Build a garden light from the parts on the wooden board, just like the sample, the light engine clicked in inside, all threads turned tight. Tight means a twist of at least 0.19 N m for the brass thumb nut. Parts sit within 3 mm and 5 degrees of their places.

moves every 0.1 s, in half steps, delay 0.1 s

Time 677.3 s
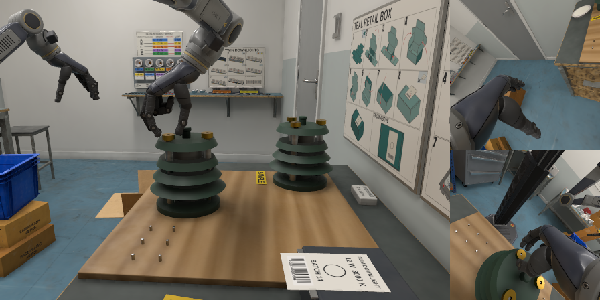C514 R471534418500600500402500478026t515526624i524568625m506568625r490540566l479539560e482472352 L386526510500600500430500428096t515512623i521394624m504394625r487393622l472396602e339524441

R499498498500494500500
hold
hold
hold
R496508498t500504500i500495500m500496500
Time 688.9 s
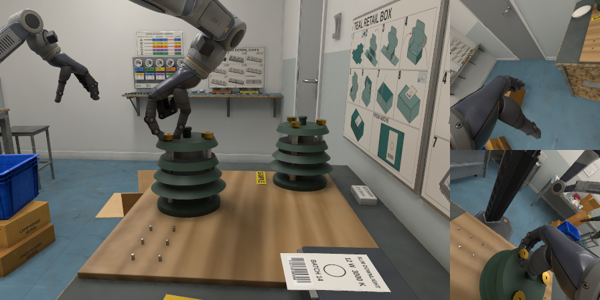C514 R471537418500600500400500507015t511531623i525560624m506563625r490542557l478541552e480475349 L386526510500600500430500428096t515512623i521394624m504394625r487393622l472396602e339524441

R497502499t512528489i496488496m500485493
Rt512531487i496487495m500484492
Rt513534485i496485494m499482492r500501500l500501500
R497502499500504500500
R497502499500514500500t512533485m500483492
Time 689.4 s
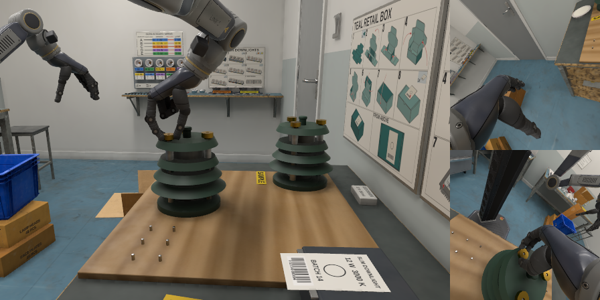C514 R471537418499600500401500513014t512531623i524560625m504562625r490543556l478542551e480475346 L386526510500600500430500428096t515512623i521394624m504394625r487393622l472396602e339524441

R497502499502522499500t512531486i497485494m502485493
R497502499502516499500t512530487i498486495
Rt512529488m500486493
Rt512527489i497487495
Rt512526490i496488495m500487494
R496502498499504498500t511524491i496489496m500488495
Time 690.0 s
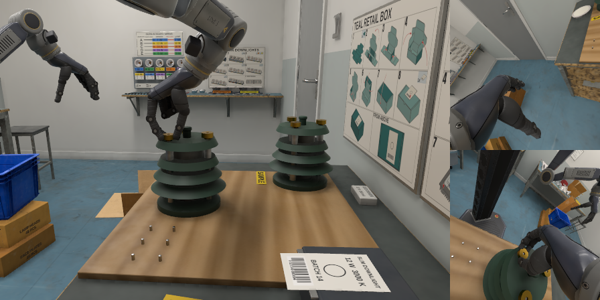C514 R471537418500600500403499523015t513531624i525560625m505562625r490543556l478542551e479476343 L386526510500600500430500428096t515512623i521394624m504394625r487393622l472396602e339524441

R499502498499514498500
R499502498500522500500t512524491
R497502499500518500500
Rt512525490i497488495m500487494
hold
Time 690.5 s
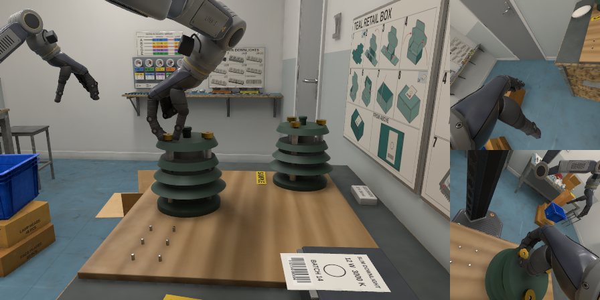C514 R471536418500600500406500534015t514531624i524560625m505562625r490543556l478542551e477477340 L386526510500600500430500428096t515512623i521394624m504394625r487393622l472396602e339524441

hold
R497498499t506514496i498493498m500493497
R499496498t499500500i500500501m500500501
R499496498t500498500i500502500m500501500
R497496499t501497500i500503500m500502500
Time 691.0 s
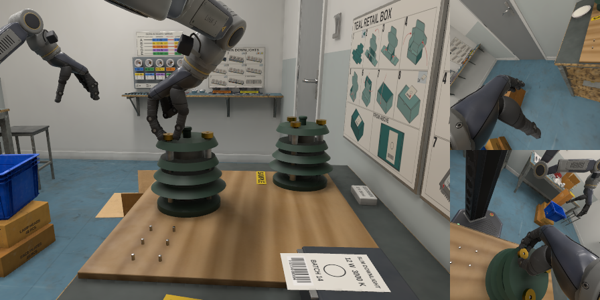C514 R471536418500600500406500534017t513530624i525561625m505564626r490543556l478542551e477477340 L386526510500600500430500428096t515512623i521394624m504394625r487393622l472396602e339524441

Rt501497500i499504499m500503499
Rt501497500
Rt500498500
R497498499500498500500r500499502l500499501
R497498499500488500500t501500500i500501501m501501500r500500504l501498505e508490512
R497498499500452500500i500502501r500499504l500499503
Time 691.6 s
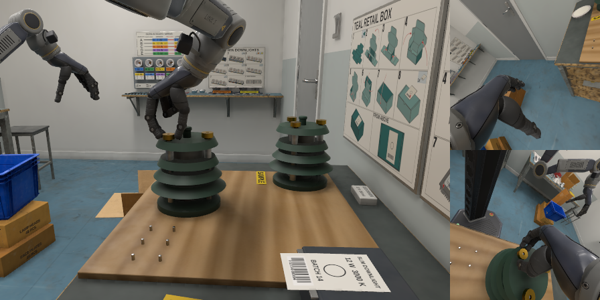C514 R471536418500600500406500534025t514526624i524566624m505567625r490543556l478542551e477477340 L386526510500600500430500428096t515512623i521394624m504394625r487393622l472396602e339524441

R497496499500416500500r500497505l501498505e528476582
R498496501500400500500r500497504l500500503
R498496501500402500500r500499505e519470586
R497496499500438500500l500500502
Rr500500502
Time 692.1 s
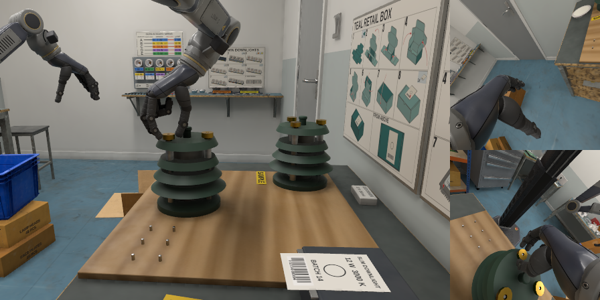C514 R471535418499600500407500463026t515526624i524568625m506568625r490540564l478540557e483470358 L386527510500600500430500428096t515512623i521394624m504394625r487393622l472396602e339524441

R498498497r500500501
hold
Rl501500501
hold
R498502501t500503500i500495500m500495500
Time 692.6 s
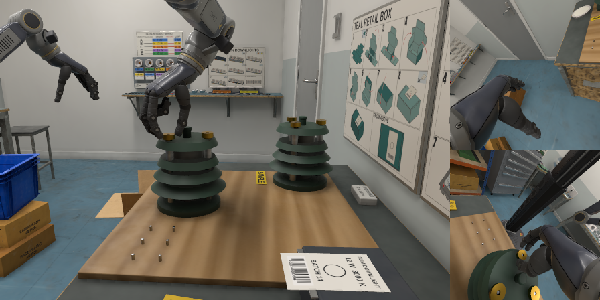C514 R471535418499600500411500455027t515526624i524568625m506568625r490540566l478540559e483469361 L386526510500600500430500428096t515512623i521394624m504394625r487393622l472396602e339524441

R497506499
R499506498t500503501i500495500m500495500
Rt500499500i499500500m501500500
R499502498499502498500t502516496i498492498m500493497r500500498l500500499
R499504498499508498500t504532487i497484494m499486493r500500497l500500497
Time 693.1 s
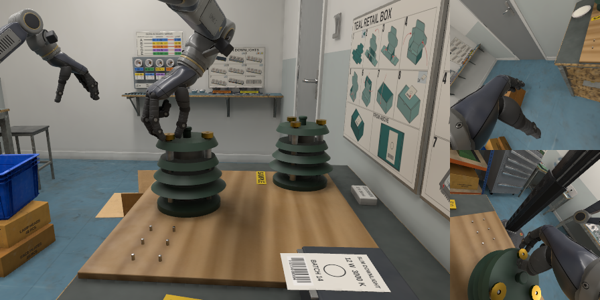C514 R471536418499600500411500455021t515527625i524563626m506564625r490540566l479540560e483470361 L386526510500600500430500428096t515512623i521394624m504394625r487393622l472396602e339524441

R499504498500520500500t506541479i497479491m499480490
R499504498500534500500r500500497l501500497
R498504497500544500500t508541479i497478491m499479490r500500497e493512464
R498504497500550500500r500500497l500500498
R498504497500540500500t510539480i496481492m496479490r500500497l500500498
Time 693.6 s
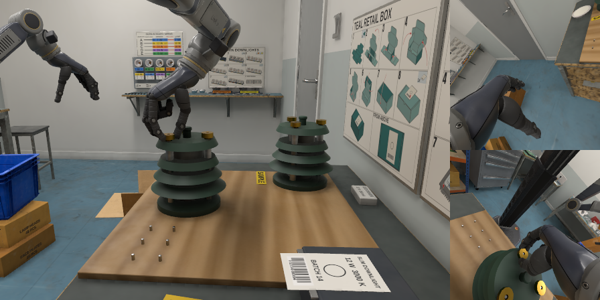C514 R471537418500600500403500477015t511531623i525560625m509563624r490540562l479540556e482472356 L386526510500600500430500428096t515512623i521394624m504394625r487393622l472396602e339524441

Rt512535484i495486494m495482492l500500498
R499504498500506500500t514529488i495490496m494485493r500501497l500501498
Rt515524491i496492497m495487494l500501498
Rt516522493i497493498m498488496l500501498
R497502499502508499500t516520493r499501499
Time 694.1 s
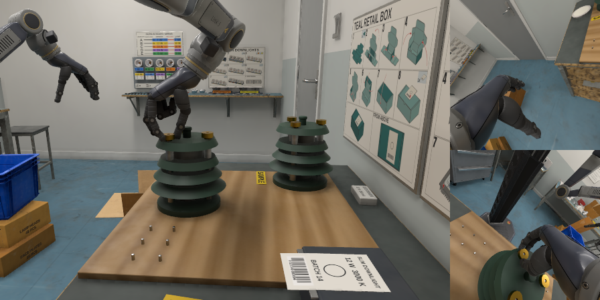C514 R471537418500600499400499495015t508531623i524559624m506563625r491541558l479541553e481474351 L386526510500600500430500428096t515512623i521394624m504394625r487393622l472396602e339524441

R497504499502524499500t514523492i498491497m499487495l500501499
R498502501500528500500t504523492i498491497m499486494r499501499e496504479
Rt504526489i498490496m498484492r500501499
Rt499524490i498491496m498483492r500502499
Rt495519492
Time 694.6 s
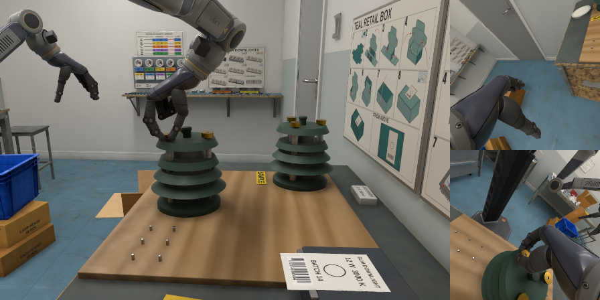C514 R471537417499600499400499509007t524537622i523556624m506562624r490542556l478542551e480475347 L386526509500600500430500428096t515512623i521394624m504394625r487393622l472396602e339524441

hold
Rt495520491i498492497m502486494
Rt494512495i499492498m502488496
Rt493508497i499493498m501490497
Rt492502500i500494499m499492498
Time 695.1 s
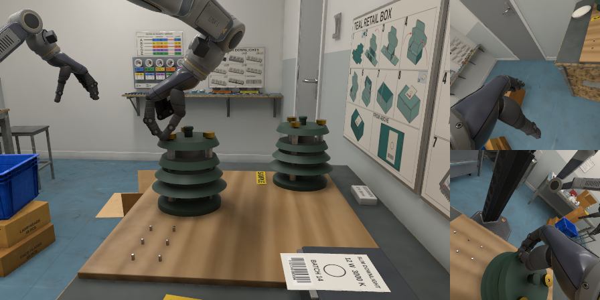C514 R470537418499600499400499509000t525548618i522554623m506558623r490543556l478542551e480475347 L386526510500600500430500428096t515512623i521394624m504394625r487393622l472396602e339524441

R507488503t491498501i500496499m499495499
R507474503t491495502i500498499m500497499
R504466502t491495502i500497499m500496499
R501466502t491494503i500498500m500497500
R500476500t494490504i500505501m500503501r500497509l501497508
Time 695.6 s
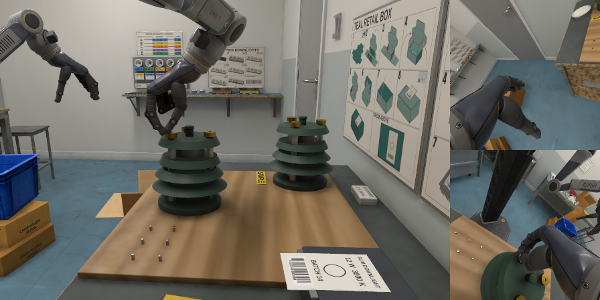C514 R471533418499600500400499509000t521543621i523555624m506557624r490543556l478542551e481473347 L386526510500600500430500428096t515512623i521394624m504394625r487393622l472396602e339524441

R497490499
hold
hold
Rt500497500i500502500m500503500r500500502l500500501
Rt500489500i500510500m500511500
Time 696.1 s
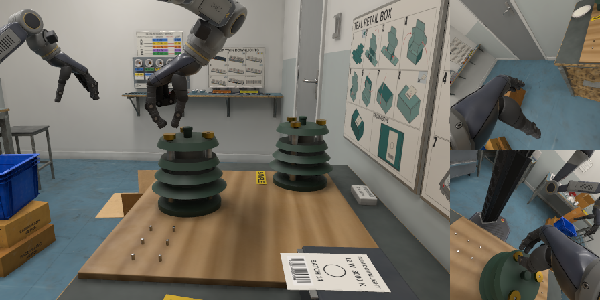C514 R471530418500600500400500509011t515534625i523560625m506560625r490540565l479539559e481472346 L386526510500600500430500428096t515512623i521394624m504394625r487393622l472396602e339524441

Ri500511500r500500501
hold
hold
Rm500501500
hold
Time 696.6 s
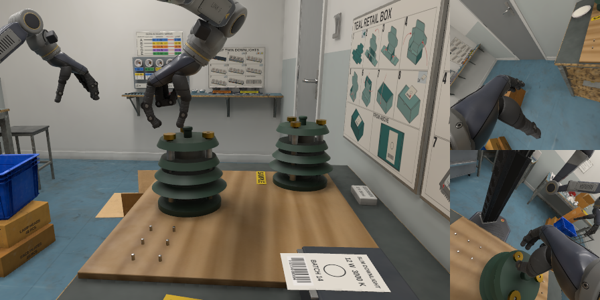C514 R471530418500600500400500509033t515523625i523571625m506571625r490540566l479539559e481472346 L386526510500600500430500428096t515512623i521394624m504394625r487393622l472396602e339524441

Rt500499500
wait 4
R498508501
R499520503
R499524503
R498520501e499502503
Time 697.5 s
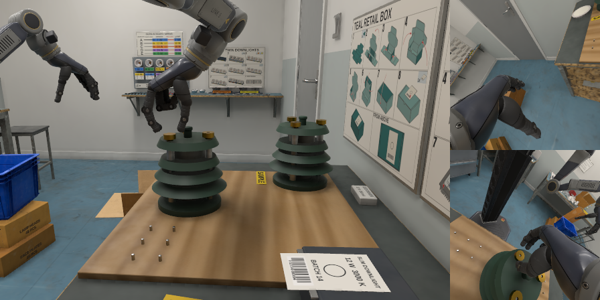C514 R472533418499600500400500509034t515522625i523571625m506571625r490540566l479539559e481473347 L386526510500600500430500428096t515512623i521394624m504394625r487393622l472396602e339524441

R497510499
R497502499
hold
hold
R499498498502498499500t500504500i500496500m500497500
R499498498502492499500t501510498i500496499m500496499r500500499l500500499
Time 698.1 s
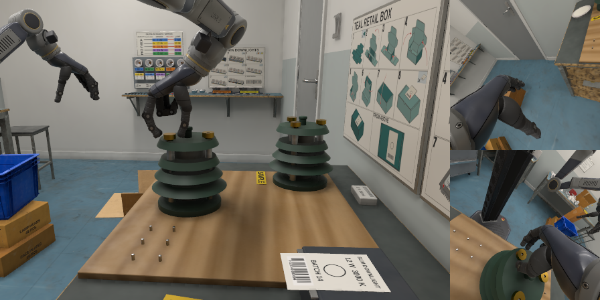C514 R471535419500600500400500509034t515522625i523571625m506571625r490540566l479539559e481474348 L386526510500600500430500428096t515512623i521394624m504394625r487393622l472396602e339524441

R499496498500468500500t500503500i500497500m500497500r500501500l501500500
R497496499500442500500t501511497i500495499m500495498r500500499l500500499
R498496501500432500500t501519494i499490498m500491497r500500497l501501498e514478565
R498498501499434498500t499497501i500501501m500501501r500500501l500500501
R496500501499458498500t498491502i501504501m500504502l500500501
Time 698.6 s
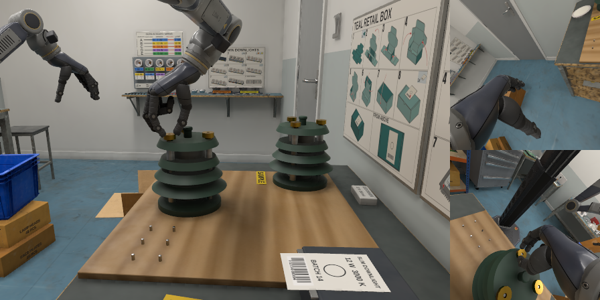C514 R472534419500600500406500466011t517537622i523562624m506563623r490540564l479539558e483471357 L386526510500600500430500428096t515512623i521394624m504394625r487393622l472396602e339524441

Rt497486503i501506501m500505502r500500502
Rt497485502m500502500
R500504500t497486502i500501500
Rt499504500i500496500m500495500
R497504499t500508500i500495500
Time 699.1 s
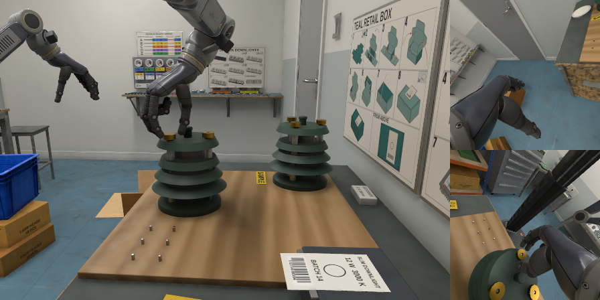C514 R472535419500600500411500455032t514521625i524568625m506568625r490540566l478539559e483470361 L386526510500600500430500428096t515512623i521394624m504394625r487393622l472396602e339524441

R496508498t501509500i500495500m500495500
Rt501507500i500495500m500496500
Rt501509498i499496499m500496499
R499502498500506500500t503526490i498489496m499489495r500500497l500501498
R499504498500514500500t505538481i497482492m499483491l501500497
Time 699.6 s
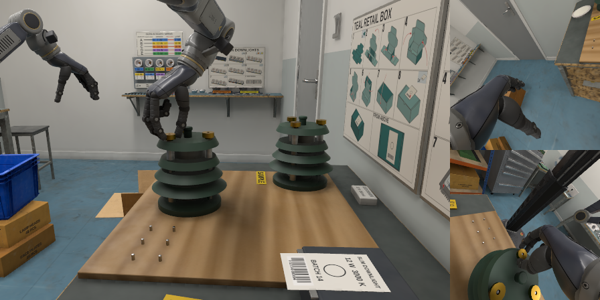C514 R472536419500600500410500456018t514529625i524563626m506562626r490540566l478539559e483470361 L386526510500600500430500428096t515512623i521394624m504394625r487393622l472396602e339524441

R498504497500528500500t505534484i497484493m499485492r500500497l501501497
R498504497500540500500t506534485i497482494m499483493r500500497l501501498e496508469
R498504497500546500500t508536483i497482493m499482492r500500497l501500498
R496504498500546500500r500500497l500500498
R497504499500530500500t512533486i497486495m500483492r500500497l500500498
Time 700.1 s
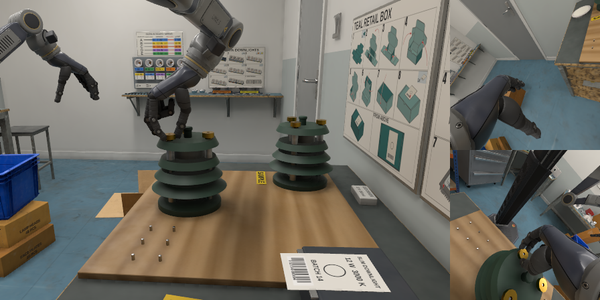C514 R472536418500600500401500486014t508531623i524560624m505562625r490540561l479540555e482472355 L386526510500600500430500428096t515512623i521394624m504394625r487393622l472396602e339524441

Rt514530488i498489496m500486493l500500498
Rt515527490i498491497m500487494r500501497l500501498
Rt516524492i498492497m500488495l500501498
R497502499502506499500t516521493i498493498
R497504499502528499500t516521494i498493498m499489496r500501499l500501499
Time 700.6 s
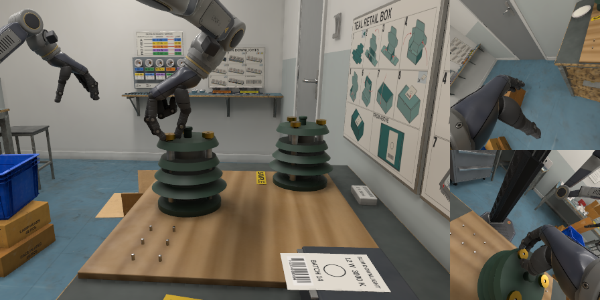C514 R472536418500600500400500495015t508531623i524560625m506563625r490541557l478541552e481474351 L386526510500600500430500428096t515512623i521394624m504394625r487393622l472396602e339524441

R499504498500546500500t515520494e488510460
R498502497498534501500t515520494r499501499
Ri497490497m500492497r499501499
R498502497500504500500t516520493i497490496m500491496
Rt509522492i497490496m500490496
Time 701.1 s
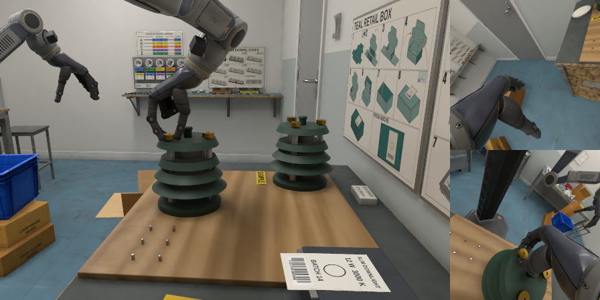C514 R472537419500600500402500517016t516530624i524561625m505561625r490542556l478542551e480475346 L386526510500600500430500428096t515512623i521394624m504394625r487393622l472396602e339524441

Rt505517495i498492498m500492497
R498498497t501506499i499497500m500497499
R498494497t499499500i500501500m500501500
Rt500498500i500502500m500502500
Rt500497500i500504500m500503500
Rt500496500i500504500m500504500
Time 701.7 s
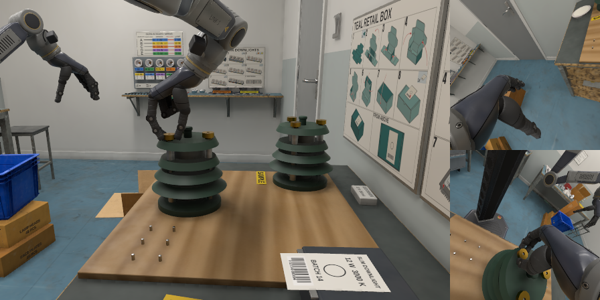C514 R472536418500600500402500518020t516528625i524563625m505563625r490542556l478542551e479475345 L386526510500600500430500428096t515512623i521394624m504394625r487393622l472396602e339524441

hold
hold
Rt500500499i500501500m501501500r500500503l501498503
R498496501t500498500i500504500m501503500r500499504l500499503
R497478499t500497500m501504500r500498507l501498506
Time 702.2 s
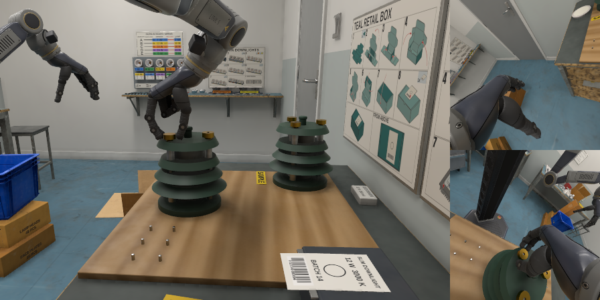C514 R472536418500600500402500518027t515525624i524567625m505567626r490542557l478541552e479475345 L386526510500600500430500428096t515512623i521394624m504394625r487393622l472396602e339524441

R496458498r500500504l500499503
R490440492r500500504l500500503e507472488
R479428483l500500502e505466478
R460438464r500500502e494476458
R443456449r500500502e484490446
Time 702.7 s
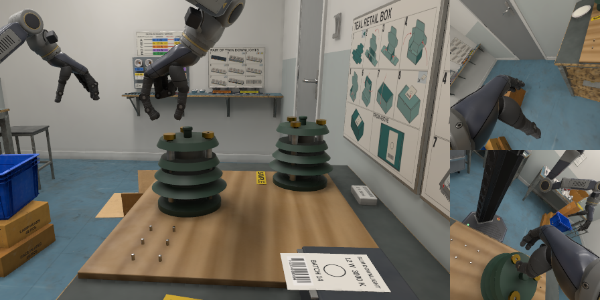C514 R470524417500600500402500518034t515522624i524571625m506571626r490541564l478540558e480469341 L386526510500600500430500428096t515512623i521394624m504394625r487393622l472396602e339524441

R438466443l501500501e479492442
R443472447r500499501
R454480459
R468486473
R482492488
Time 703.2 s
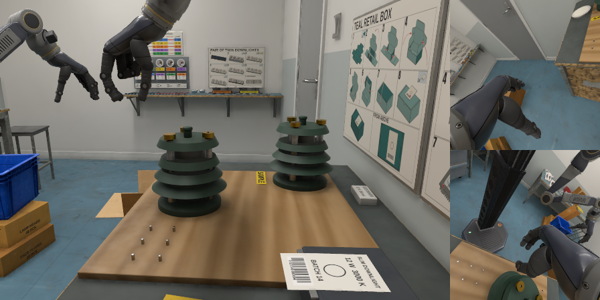C514 R455514403500600500402500518034t515522624i524571625m506571626r490540566l479539559e475467327 L386526510500600500430500428096t515512623i521394624m504394625r487393622l472396602e339524441

R492496496
hold
hold
hold
hold
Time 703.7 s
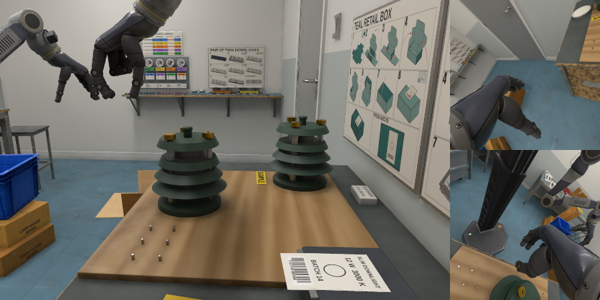C514 R453513401500600500402500518034t515522624i524571625m506571626r490540566l479539559e474467325 L386526510500600500430500428096t515512623i521394624m504394625r487393622l472396602e339524441

hold
hold
hold
hold
hold
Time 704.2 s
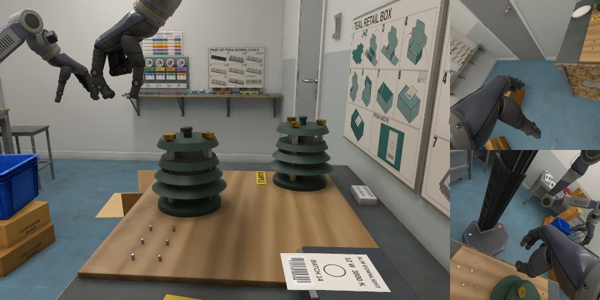C514 R453513401500600500402500518034t515522624i524571625m506571626r490540566l479539559e474467325 L386526510500600500430500428096t515512623i521394624m504394625r487393622l472396602e339524441

done
